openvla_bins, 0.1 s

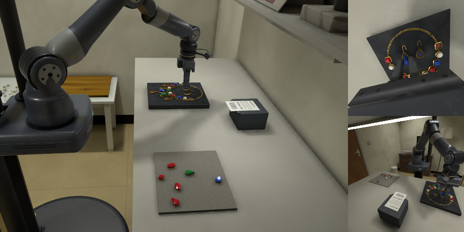R 55 -150 1317, -4 85 52, 11 52 -85, 17. Base. Camera 1428, 4 -86 -51

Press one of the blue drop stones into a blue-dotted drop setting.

128 131 130 128 128 128 1 128 128 128
